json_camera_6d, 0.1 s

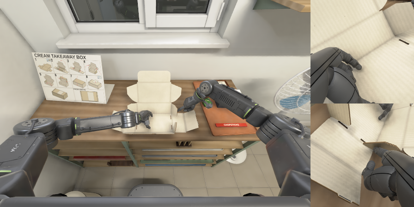R 209 48 721, 27 62 74, -95 7 29, 0, tips 22 70 73, 22 123 79, 5 37 62, -8 34 55, -18 33 50. L -29 106 710, 37 63 68, -18 77 -61, 46, tips 15 0 104, 12 -81 105, 5 -36 62, -8 -34 56, -18 -33 50. Base. Head 0 52. Camera 1405, 0 -62 -78
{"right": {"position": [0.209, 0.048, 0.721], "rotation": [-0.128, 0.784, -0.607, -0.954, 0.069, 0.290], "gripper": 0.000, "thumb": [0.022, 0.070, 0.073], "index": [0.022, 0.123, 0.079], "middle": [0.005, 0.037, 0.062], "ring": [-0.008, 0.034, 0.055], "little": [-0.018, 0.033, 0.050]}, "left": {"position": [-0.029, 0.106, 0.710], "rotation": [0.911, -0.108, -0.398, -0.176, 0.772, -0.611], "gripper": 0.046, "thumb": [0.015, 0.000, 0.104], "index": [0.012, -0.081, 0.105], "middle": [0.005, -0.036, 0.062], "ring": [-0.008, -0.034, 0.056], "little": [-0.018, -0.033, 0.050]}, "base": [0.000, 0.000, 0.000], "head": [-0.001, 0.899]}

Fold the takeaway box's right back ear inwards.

{"right": {"position": [0.176, 0.066, 0.698], "rotation": [-0.328, 0.739, -0.588, -0.909, -0.077, 0.410], "gripper": 0.000, "thumb": [0.022, 0.070, 0.073], "index": [0.025, 0.127, 0.071], "middle": [0.006, 0.037, 0.063], "ring": [-0.008, 0.034, 0.055], "little": [-0.018, 0.033, 0.050]}, "left": {"position": [-0.029, 0.112, 0.716], "rotation": [0.913, -0.106, -0.394, -0.174, 0.771, -0.613], "gripper": 0.031, "thumb": [0.012, -0.009, 0.104], "index": [0.011, -0.074, 0.105], "middle": [0.005, -0.036, 0.062], "ring": [-0.008, -0.034, 0.055], "little": [-0.018, -0.033, 0.050]}, "base": [0.000, 0.000, 0.000], "head": [-0.002, 0.899]}
